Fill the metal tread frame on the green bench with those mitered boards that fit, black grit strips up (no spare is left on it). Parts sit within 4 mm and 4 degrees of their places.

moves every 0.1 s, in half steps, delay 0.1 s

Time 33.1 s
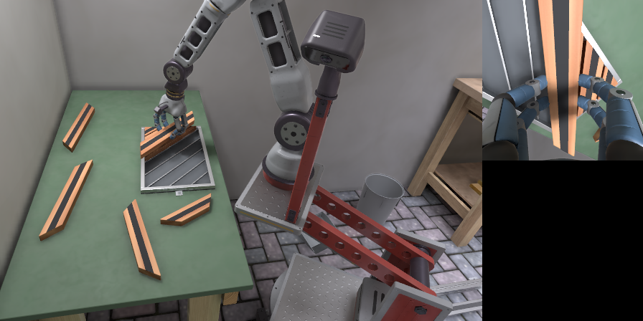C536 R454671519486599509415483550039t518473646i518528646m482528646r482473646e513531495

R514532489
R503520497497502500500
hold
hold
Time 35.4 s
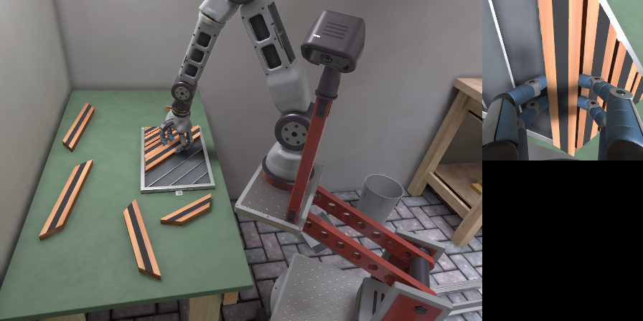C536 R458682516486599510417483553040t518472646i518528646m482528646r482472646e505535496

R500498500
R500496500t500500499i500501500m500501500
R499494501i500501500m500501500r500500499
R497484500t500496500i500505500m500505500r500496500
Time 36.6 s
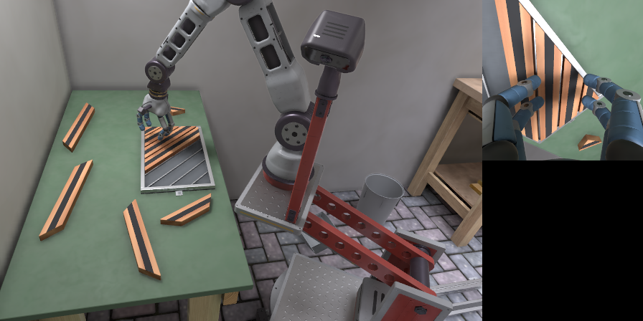C536 R436671521488599509411486543061t518461646i518538646m482538646r482462647e504536495

R394500525502478496500t500500501
R394500528500478494500
R394500525499478496500
R394500525500476497500
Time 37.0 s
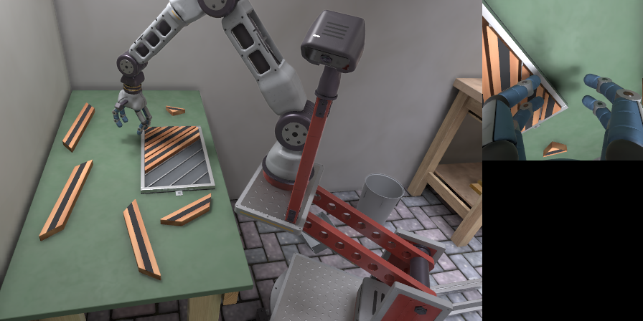C536 R415671525491599507405489529062t518461647i518539646m482539646r482462647e491545499

R396500524503476497500
R396502524504476496500
R395502522502478496500
R394502525502480496500
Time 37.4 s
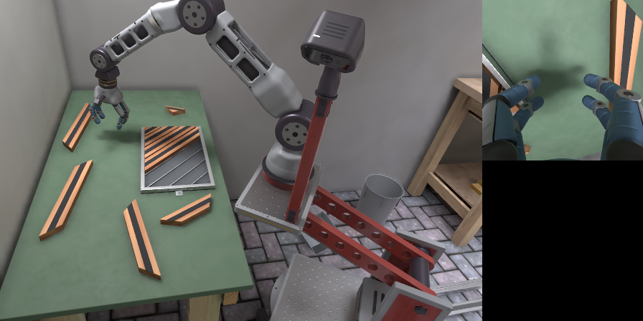C536 R394671530493599507401492513062t518461647i518539646m482539646r482462647e478558502

R396500526500482497500
R402502524501482499500
R406506522503484500500
R422514519503488500500
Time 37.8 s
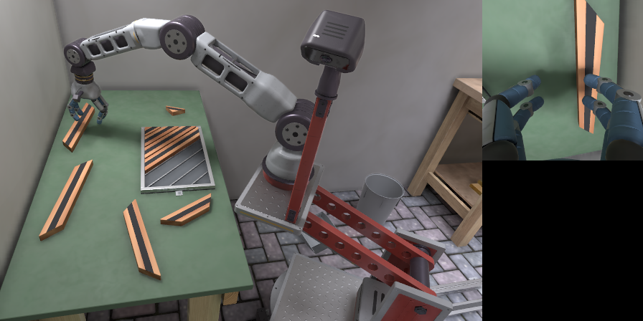C536 R374672534495600507400495500062t518461647i518539646m482539646r482462647e466579505

R439524514503492500500
R454528510503494500500
R470528506
R486526505500498500500
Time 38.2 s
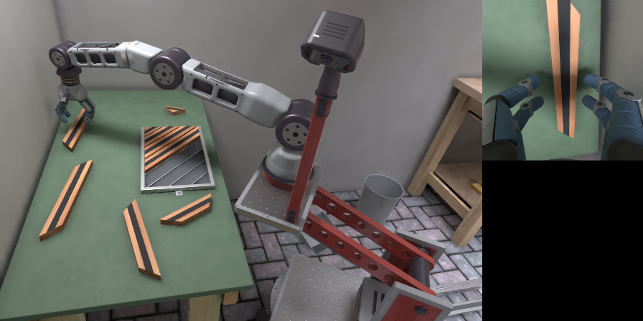C536 R362677537496600508400496494062t518461647i518539646m482539646r482462647e457604506

R496514501
hold
hold
hold
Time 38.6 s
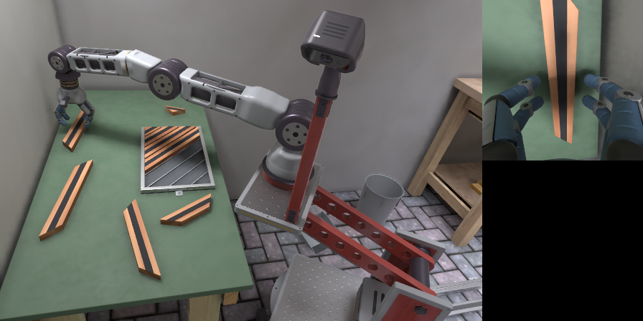C536 R361679537496600508400496493062t518461647i518539646m482539646r482462647e455613507

R500512500
R500524500t500502500i500498501m500498500r500502500
R500532500t500504499i500495500m500495499r500505499
R500528500t500501500i500499500m500499500r500501500
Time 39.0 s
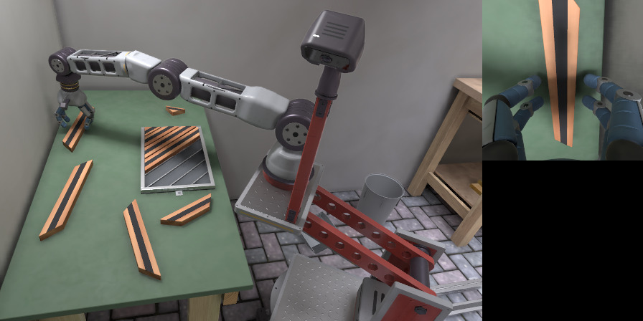C536 R361682537496600508400496493061t518461647i518539646m482538646r482462647e455613507

R499520501t500503500i500497500m500497500r500503500
R499512501t500505500i500495500m500495500r500505500
R500506500i500495500m500495500r500505500
Rt500505500i500495500m500495500r500505500
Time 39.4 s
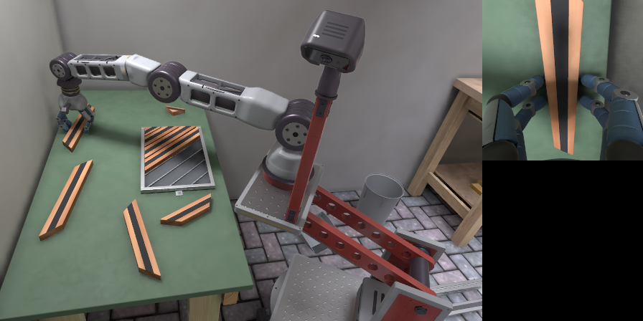C536 R361686537496600508400496493051t518467647i518533646m482533646r482467646e455615507

Rt500505500i500495500m500496500r500504500
R500502500t500505500i500495500m500496500r500504500
Rt500499500i500495500m500496500r500504500
Rt500504499i500495499m500495499r500505499
Rt500513497i500482495m500483496r500517496
